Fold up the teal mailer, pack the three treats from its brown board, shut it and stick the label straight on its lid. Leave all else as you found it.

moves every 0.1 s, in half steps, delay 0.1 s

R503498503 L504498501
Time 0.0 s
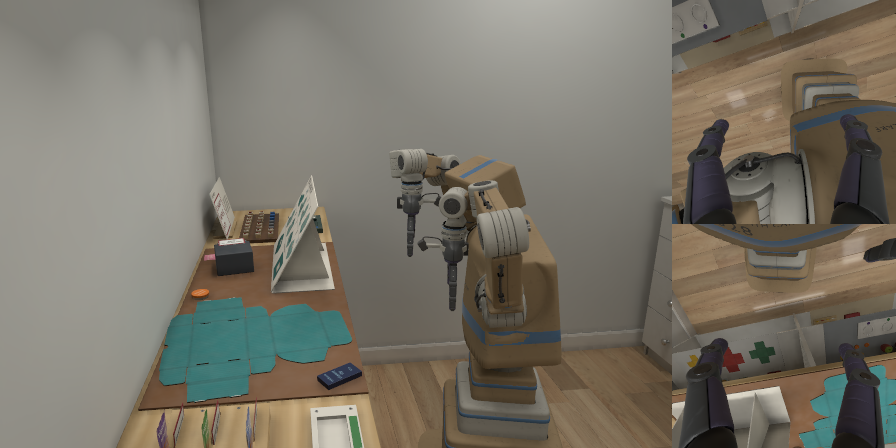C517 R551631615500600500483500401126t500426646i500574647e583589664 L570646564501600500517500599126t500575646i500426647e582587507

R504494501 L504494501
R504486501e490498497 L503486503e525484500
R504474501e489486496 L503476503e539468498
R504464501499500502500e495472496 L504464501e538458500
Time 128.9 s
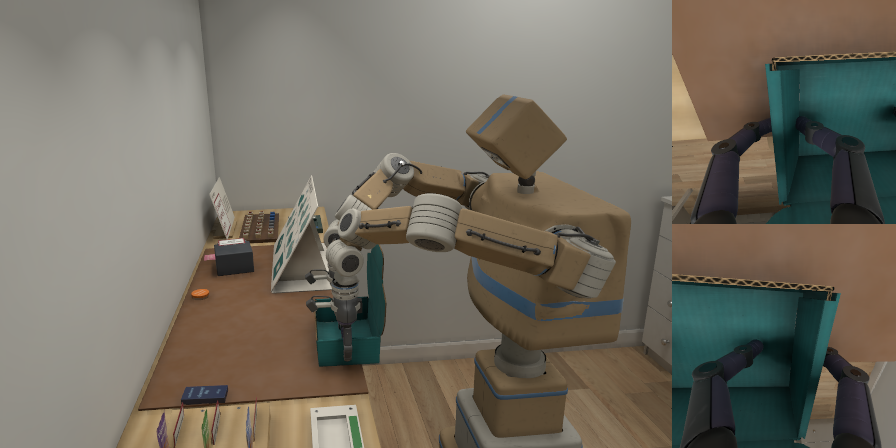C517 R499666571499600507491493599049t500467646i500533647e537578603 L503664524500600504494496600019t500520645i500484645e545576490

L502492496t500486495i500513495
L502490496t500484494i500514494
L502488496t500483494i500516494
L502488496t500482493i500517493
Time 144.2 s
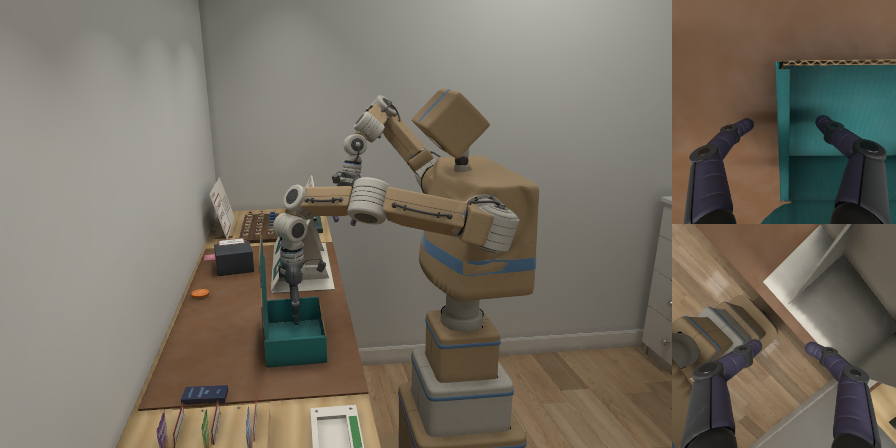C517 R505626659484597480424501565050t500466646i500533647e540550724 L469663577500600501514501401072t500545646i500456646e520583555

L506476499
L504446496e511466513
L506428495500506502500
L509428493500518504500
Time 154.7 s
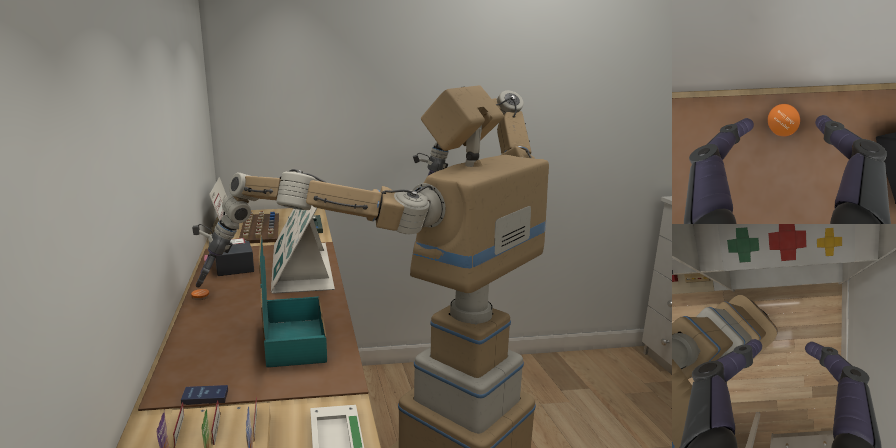C517 R579626722474597500502501600050t500466646i500533647e652550735 L398655621450587496492500600072t500545646i500456646e474584590

L500520500i500499500
L496542502
L496542502
L499530499
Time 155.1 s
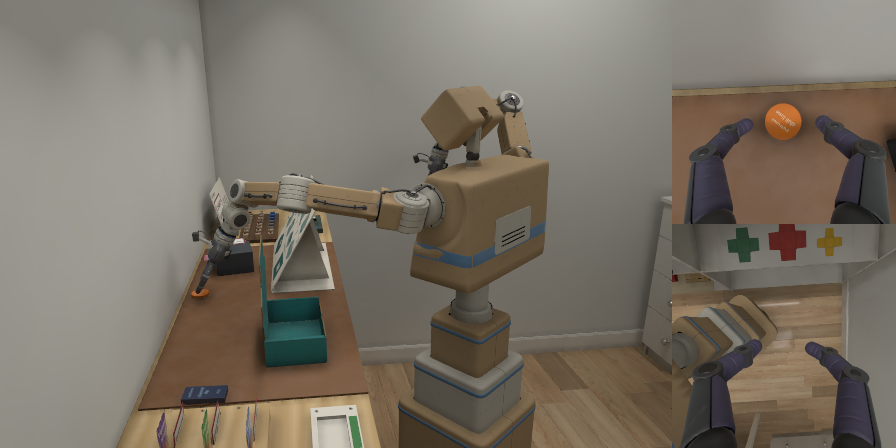C517 R579626722474597500502501600050t500466646i500533647e652550735 L396661621450587496492500600073t500545646i500456646e473587591

L501522499
L501518499
L503510500
L503500500
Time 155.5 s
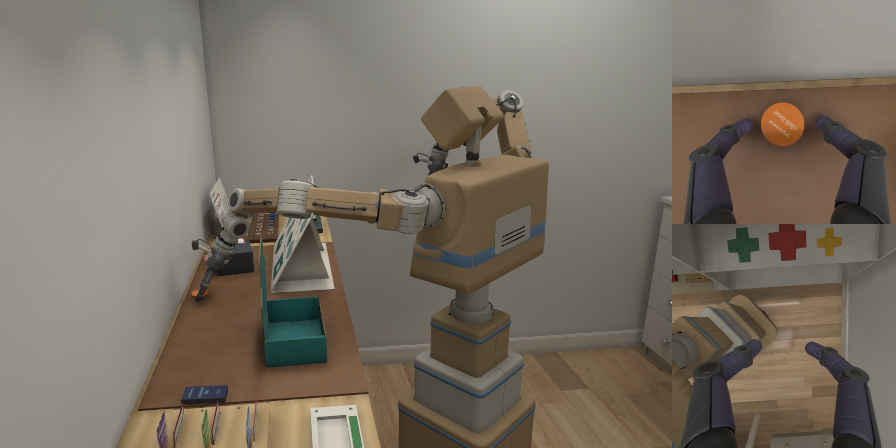C517 R579626722474597500502501600050t500466646i500533647e652550735 L396667621450587496492500600073t500545646i500456646e473590592

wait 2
Lt500494500i500505500
hold
Li500505500
Lt500495500i500505500
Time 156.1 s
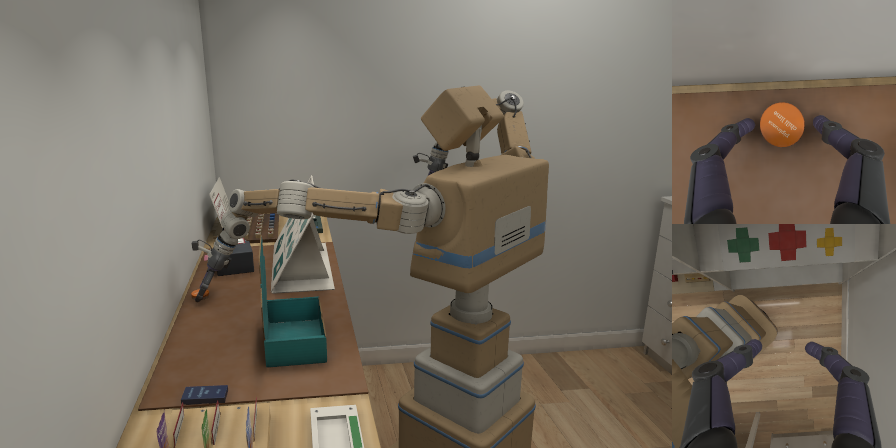C517 R579626722474597500502501600050t500466646i500533647e652550735 L396667621450587496492500600064t500540646i500459646e473591592

Lt500495500i500505500
Lt500495500i500505500
Lt500496500i500505500
Lt500496500i500505500
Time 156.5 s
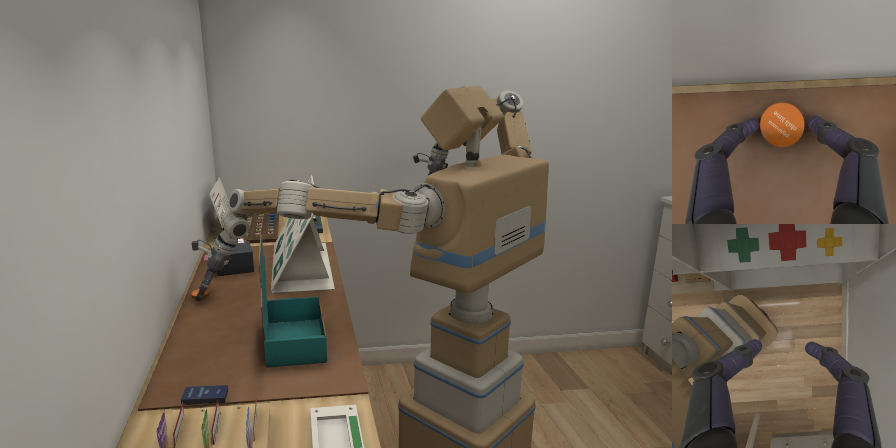C517 R579626722474597500502501600050t500466646i500533647e652550735 L396667621450587496492500600053t500535646i500465646e473591592

Lt500496500i500505500
Lt500496500i500505500
Li500506499
Lt500491498i500514497
Lt500487497i500520495
hold
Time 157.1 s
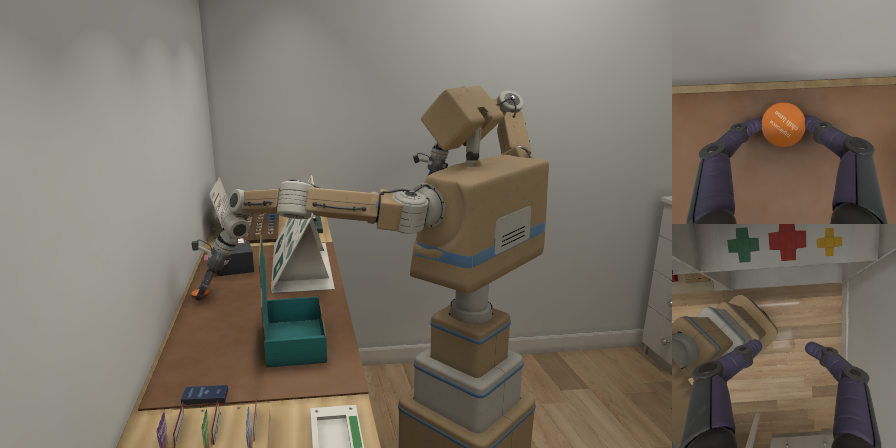C517 R579626722474597500502501600050t500466646i500533647e652550735 L396667621450587496492500600046t500531646i500469646e473591592

Lt500486497i500521495
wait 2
L507482501
L513464507500504500500
L530444521500510500500
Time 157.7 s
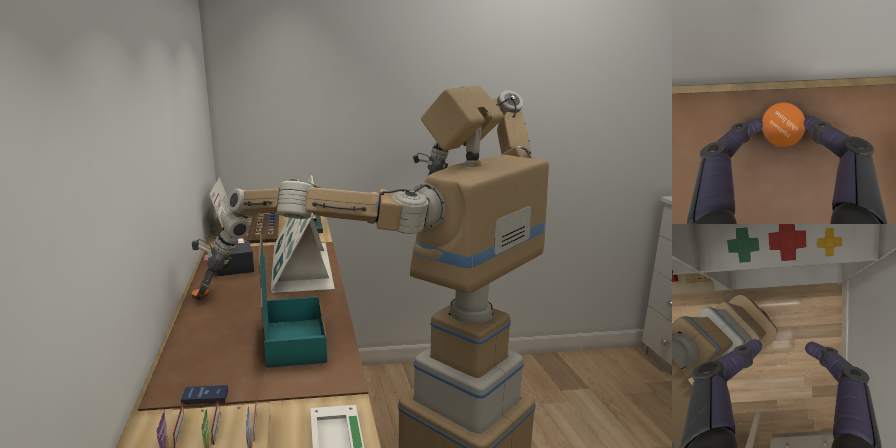C517 R579626722474597500502501600050t500466646i500533647e652550735 L396666621450587496492500600045t500531646i500469646e473590592

L550430534500514500500
L562422540500518497500
L565420542500520497500
L566420544500518500500
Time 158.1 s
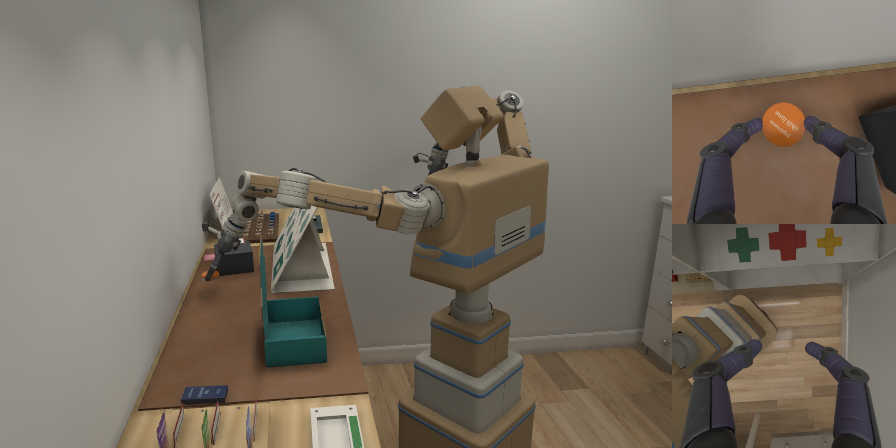C517 R579626722474597500502501600050t500466646i500533647e652550735 L405652628450587501502500600045t500531646i500469646e474581587

L565418545500518500500
L565418545499518499500
L565418545500518500500e523442516
L566418544501518499500e533430515
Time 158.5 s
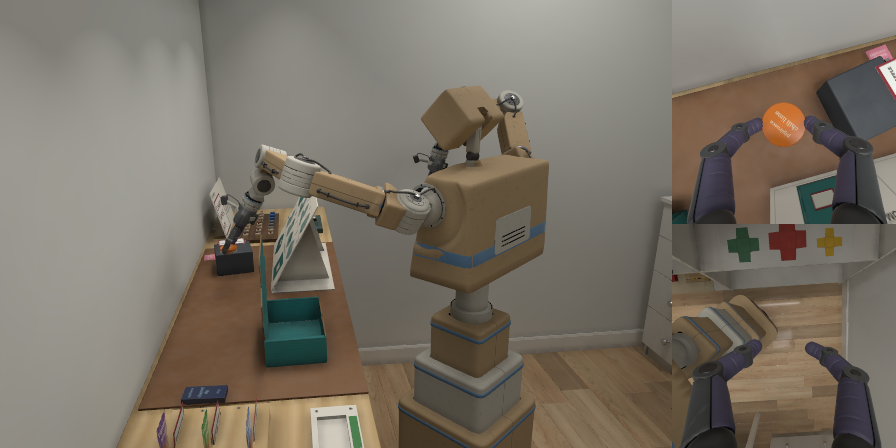C517 R579626722474597500502501600050t500466646i500533647e652550735 L420633639450586509518500598045t500531646i500469646e479569585

L566418544501518499500e540426519
L565420542500516500500e540436522
L566416544500518500500e542440523
L565418542500518500500e544444523
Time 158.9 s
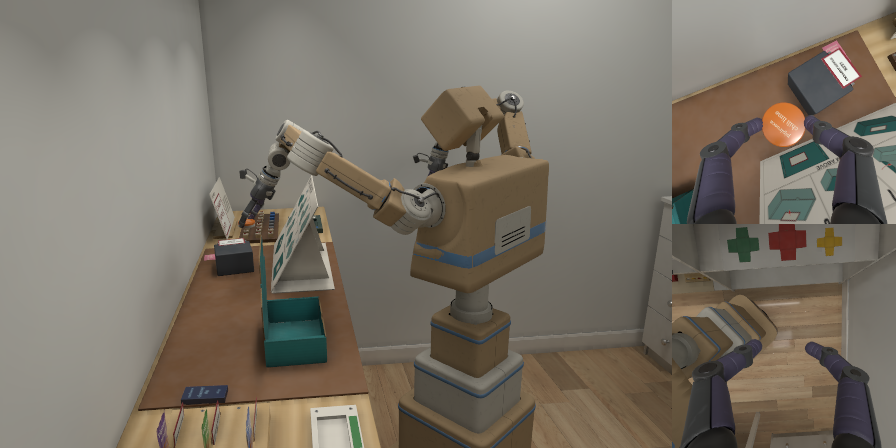C517 R579626722474597500502501600050t500466646i500533647e652550735 L433616648452586516530499595045t500531646i500469646e487554588

L565418542500518503500
L565422542500518503500
L560426541501518501500
L553436534501516501500e543464522
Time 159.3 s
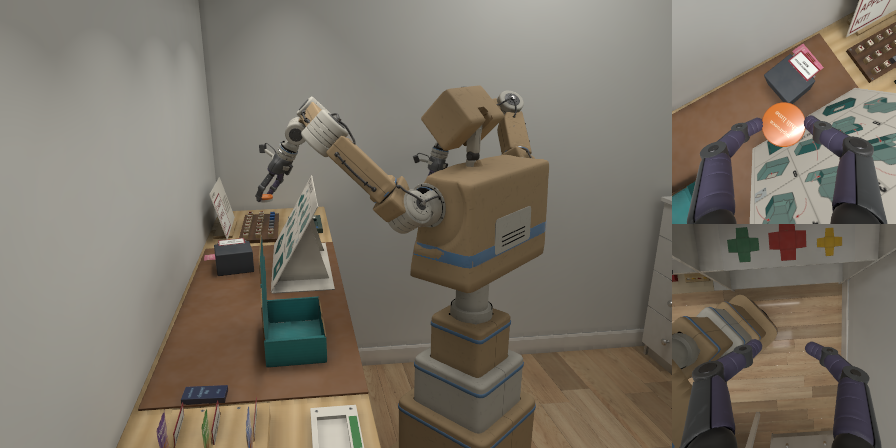C517 R580626722474597500502501600050t500466646i500533647e651550735 L445601657452585522542500591045t500531646i500469646e494547590

L540450525501514501500e539468518
L524468512
L509490503500502500500
hold
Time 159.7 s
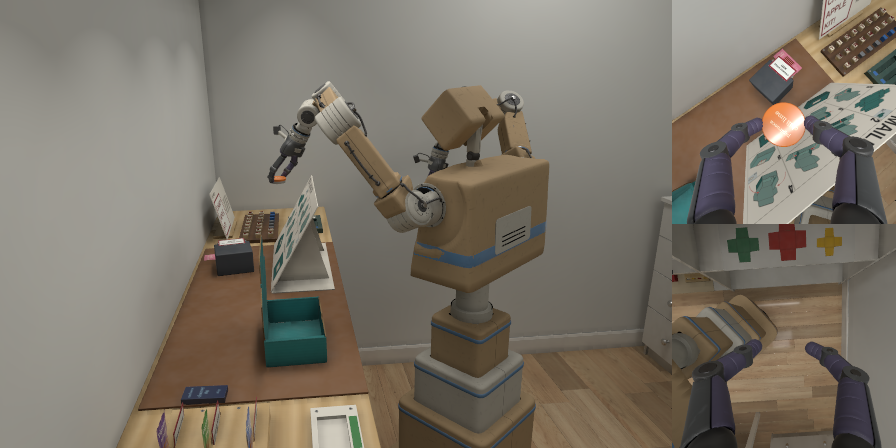C517 R580626722474597500502501600050t500466646i500533647e651550735 L454590663454585527550500586045t500531646i500469646e502540593

L500498497
B500500501
B496503510
B489508526
